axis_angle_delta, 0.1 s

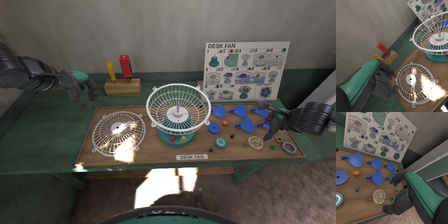R 390 -374 962, 0 1 -100, 86 -52 0, 66, tips 15 6 125, 24 87 126, 7 87 125, -10 40 66, -22 39 60. L 411 251 1090, 0 0 -100, -98 21 0, 23, tips 15 -28 124, 24 -66 125, 7 -65 126, -10 -40 66, -21 -39 60. Base. Head 0 49. Camera 87 0 1426, 64 0 -77, 0 -100 0

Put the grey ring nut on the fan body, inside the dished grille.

right position: -0.7 -4.8 -2.9; rotation: 0.00 0.00 -1.00 9.5; thumb: 0.0 0.1 0.0; index: 0.0 0.0 0.0; middle: 0.0 0.0 0.0; ring: 0.0 0.0 -0.1; little: 0.0 0.0 0.0
left position: -0.1 0.3 0.0; rotation: -0.06 0.79 -0.61 0.4; gripper: 2.2; thumb: 0.0 0.0 0.0; middle: 0.0 0.0 0.0; ring: 0.0 -0.1 0.0; little: 0.0 0.0 -0.1
base: 0.0 0.0 0.0
